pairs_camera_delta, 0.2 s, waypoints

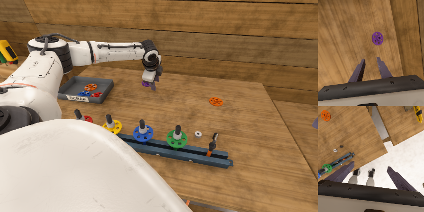R 373 66 259, 0 74 67, 66 50 -56, 128. L -21 -118 790, 7 34 94, 31 -90 30, 45. Base. Head 49 42. Camera 515, 0 -74 -67

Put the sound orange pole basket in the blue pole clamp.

R: position x=+0 y=+0 z=+0 | L: position x=+53 y=+7 z=-6 rotation rx=+1.7 ry=+6.2 rz=+13.6 | base forward=+0 left=+0 turn_left=+0.0
